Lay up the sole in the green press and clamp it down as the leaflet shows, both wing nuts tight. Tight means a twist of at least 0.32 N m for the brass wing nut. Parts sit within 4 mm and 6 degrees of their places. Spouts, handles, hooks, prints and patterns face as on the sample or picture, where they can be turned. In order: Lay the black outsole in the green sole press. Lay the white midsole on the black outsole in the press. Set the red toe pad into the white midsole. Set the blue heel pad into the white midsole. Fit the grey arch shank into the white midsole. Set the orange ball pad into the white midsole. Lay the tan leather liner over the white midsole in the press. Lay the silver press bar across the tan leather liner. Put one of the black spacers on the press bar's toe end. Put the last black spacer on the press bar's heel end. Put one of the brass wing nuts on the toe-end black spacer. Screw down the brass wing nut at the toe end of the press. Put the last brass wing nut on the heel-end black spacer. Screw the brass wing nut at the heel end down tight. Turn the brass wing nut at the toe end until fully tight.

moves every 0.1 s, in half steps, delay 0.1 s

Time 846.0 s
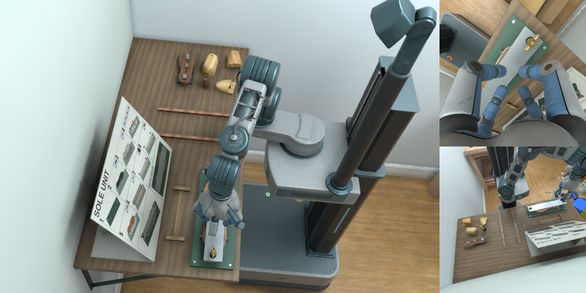C555 R517807405499600500401499513035t500473657i526500657m500527657r474500657e541725471

R505488571501400498500t500498501i502500501m500502501r498500501
R505494571500400500500t500505498i492500497m500492497r508500497
R504498570500398500500t500509496i486500493m500486493r514500493
R504504570502398501500t500497501i504500502m500504502r496500502
R505508571502400501500t500495503i509500504r491500504
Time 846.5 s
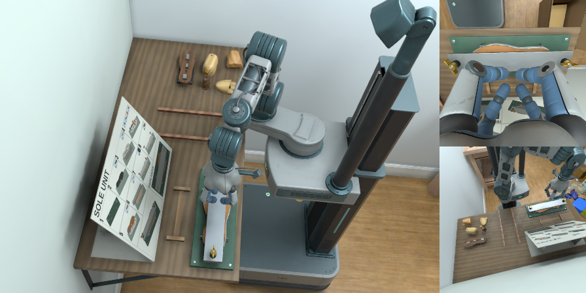C555 R519804424500600499430499428019t500479654i517500654m500518654r483500654e546721489

R505514571503400500500t500493504
R505520571503398500500
R505524568500398500500
R504526570500400500500
R505528568502404501500r499500500
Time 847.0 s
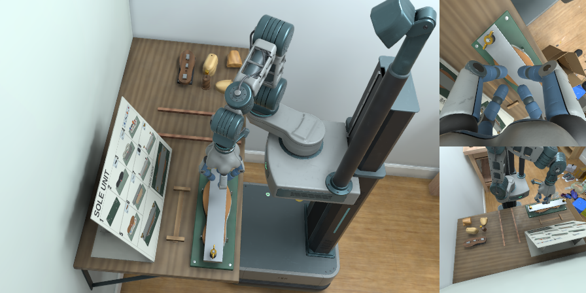C555 R520808442500600499516499401033t500474658i525500657m500526657r475500657e551718503

R506528564502408501500
R506522554500420500500
R503516544500436500500
R500512530502456501500
R500508517502472501500
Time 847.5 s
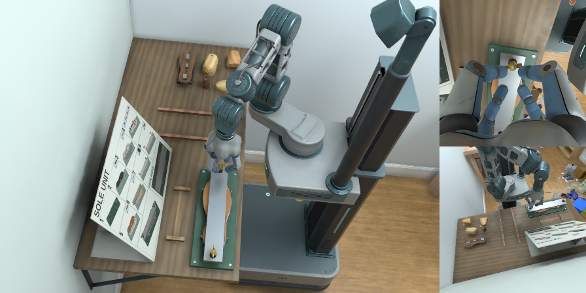C555 R521815458500600499580499440033t500474658i526500657m500526657r474500658e556718513

R500504510500486500500
hold
hold
hold
R500508497
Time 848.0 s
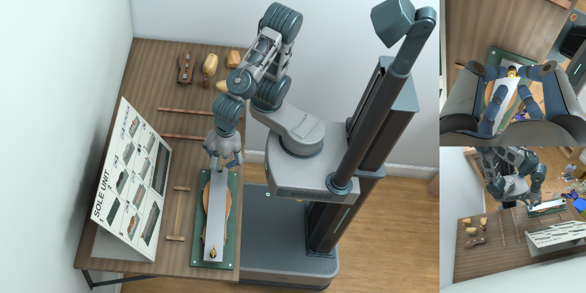C555 R521816461500600499587500451033t500474658i526500657m500526657r474500658e557718514

R498516499
R498522499501502498500
R500522500
R500520500
R500516500
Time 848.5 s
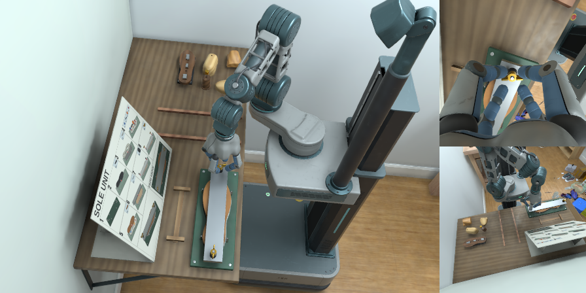C555 R521820460501600500587499450033t500474658i526500657m500526657r474500658e556718512

R500510500
hold
R500500500
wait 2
Rt500512500i488500500m500488500r512500500
hold
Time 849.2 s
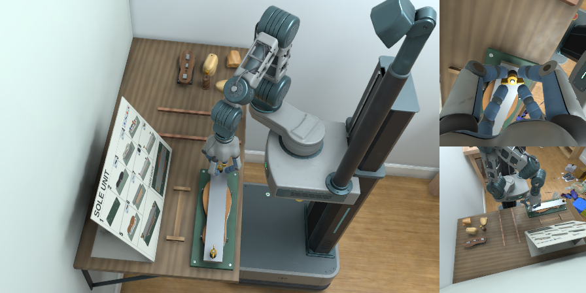C555 R521822460501600500587499450033t500474658i526500657m500526657r474500658e555718510

Rt500512500i488500500m500488500r512500500
Rt500504497i494500496m500494496r506500496
Rt500511492i484500489m500486490r515500490
Rt500517488i474500482m500476483r525500483
Rt500513493i481500489m500483490r518500489
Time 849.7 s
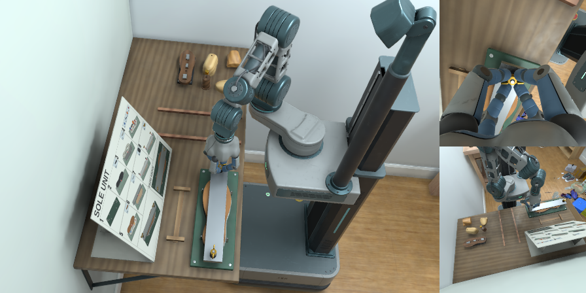C555 R521822460501600500587499450014t500483657i517500657m500516656r484500657e555718510

Rt500512494i483500490m500485492r516500491
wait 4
R501494498
hold
Rt500513493i481499489m500484491r518499490
Rt500515492i478499487m500481489r520499488
Rt500517490i475499484m500479486r523499485
Ri474499483m500478485r524499484
R500494500499510502500t500518490i474499483m500478486r524499484
R500494500500528503500i474499483r523499485
R500494500502552501500
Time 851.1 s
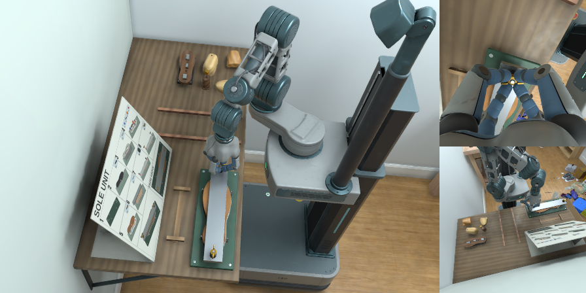C555 R521823460500600500585499448012t500483656i516500656m500514655r485500656e555718510

R500496500500576500500
R503496500498590499500t500517490i474499483r523499485
R503494500500596500500i474499483r523499485
R501496498500588500500i474499483m501478486r524499485
R503496500500576500500i474499483m501478486r524499485
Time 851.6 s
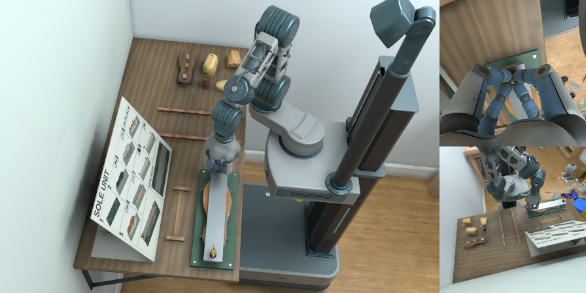C555 R521823460500600500534500406011t500484656i516500656m500514655r485500656e555718511

R503494500500566500500i474499483m501478486r524499485e506506502
R501496498500562500500i474499483m501478486r524499484
R504494498498562499500i474499483m501478486r524498484
R502496497500562497500i474498482m501478486r524498484
R501494498500562500500i474498483m501478486r524498484
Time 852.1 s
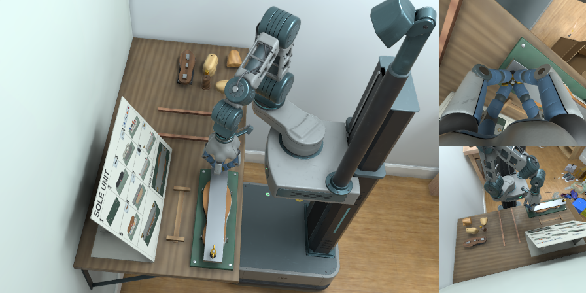C555 R521823460500600500472500404011t500484656i516500656m500515655r485500656e556719511

R502494497500564500500i474498483m501478486r524498484
R502496497500564500500t500516491i474498483m501478486r524498484
R501496498500562500500i474498483m501478486r525498484
R501494498500562500500i474498483m501478486r525498484
R501496498498562499500i474498483m501478486r525498484
